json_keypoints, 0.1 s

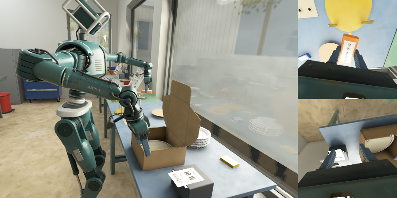R 385 -519 177, 29 10 -95, -34 94 0, 75. L 439 366 195, -1 0 -100, 4 100 0, 42. Base. Camera 349 -1110 527, 8 96 -26, 100 -6 6
{"right": {"points": [350.3, -530.7, 291.6, 401.1, -563.3, 177.6, 369.4, -474.2, 177.2]}, "left": {"points": [440.4, 365.6, 314.8, 440.2, 396.6, 194.9, 437.6, 335.0, 194.8]}, "base": [0.0, 0.0, 0.000]}

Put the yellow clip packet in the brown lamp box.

{"right": {"points": [350.3, -530.7, 291.5, 401.1, -563.3, 177.5, 369.4, -474.2, 177.1]}, "left": {"points": [440.5, 365.5, 314.8, 440.1, 394.3, 194.8, 437.7, 337.2, 194.8]}, "base": [-0.9, -4.0, 0.007]}
